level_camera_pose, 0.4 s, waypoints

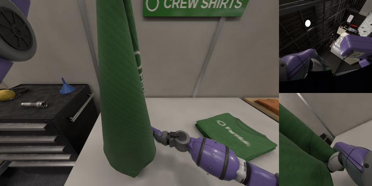R -25 443 281, -92 26 -30, -31 0 95, 0, tips 14 46 123, 22 51 126, 4 43 124, -13 47 122. L -55 -201 226, 78 61 -15, -46 71 54, 0, tips 13 -42 124, 23 -49 125, 7 -53 127, -13 -47 121. Base. Head 0 32. Camera 1390, 0 53 85, 100 0 0
R494611320408526470469500595000t500500500i500500500m500500500r500500500 L486450307578561485454571554000t500500500i500500500m500500500r500500500 B500500500 E500500

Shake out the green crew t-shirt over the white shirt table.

R495610321408527470469499595000t505528485i497476489m501493496r500501500 L486450307578561486454571554000t506466481i496520490m497513493
